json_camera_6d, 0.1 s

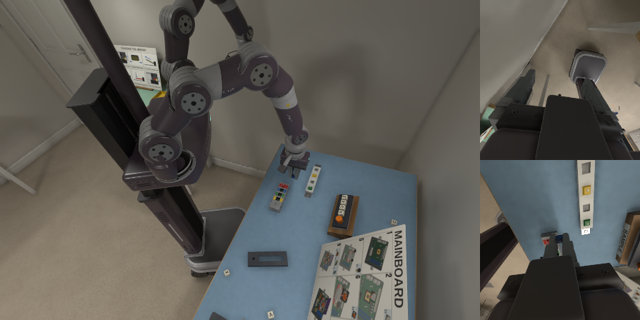R 212 57 891, 15 65 75, 89 25 -39, 13. L 48 -406 1158, 13 66 74, 5 74 -67, 94. Base. Camera 805, -13 -66 -74
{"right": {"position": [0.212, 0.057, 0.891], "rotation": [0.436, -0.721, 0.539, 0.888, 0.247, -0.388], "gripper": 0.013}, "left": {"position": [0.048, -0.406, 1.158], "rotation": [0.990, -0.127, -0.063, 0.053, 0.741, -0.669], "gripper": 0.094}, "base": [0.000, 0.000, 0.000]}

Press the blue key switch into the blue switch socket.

{"right": {"position": [0.176, 0.079, 0.883], "rotation": [0.431, -0.717, 0.548, 0.891, 0.244, -0.382], "gripper": 0.000}, "left": {"position": [0.048, -0.406, 1.158], "rotation": [0.990, -0.128, -0.064, 0.053, 0.742, -0.668], "gripper": 0.094}, "base": [0.000, 0.000, 0.000]}
